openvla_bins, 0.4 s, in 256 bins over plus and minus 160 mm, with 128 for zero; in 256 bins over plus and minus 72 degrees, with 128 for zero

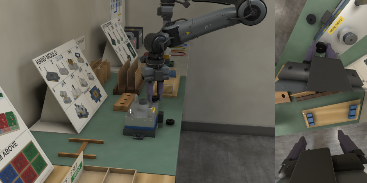R 137 -278 1666, -1 95 31, 14 -31 94, 94. L 65 22 1352, 0 95 31, -96 9 -28, 29. Base. Camera 536, 1 -95 -31

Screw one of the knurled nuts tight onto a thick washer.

128 128 128 128 128 128 255 128 128 129 128 160 138 3 128 128 128
